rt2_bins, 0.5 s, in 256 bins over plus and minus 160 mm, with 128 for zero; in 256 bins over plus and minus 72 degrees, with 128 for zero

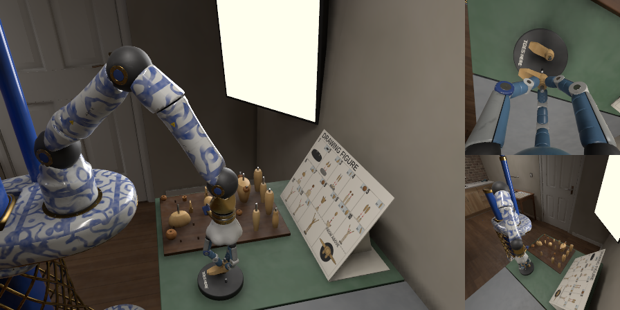R 453 -219 96, 0 0 -100, 99 -16 0, 12, tips 0 -14 146, 12 7 146, -12 7 146. Base. Camera 332 -933 828, 18 85 -49, 98 -21 -2

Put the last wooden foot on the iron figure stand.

0 128 126 123 128 128 128 255 128 128 128 128 128 128 128 128 128 128 128 128
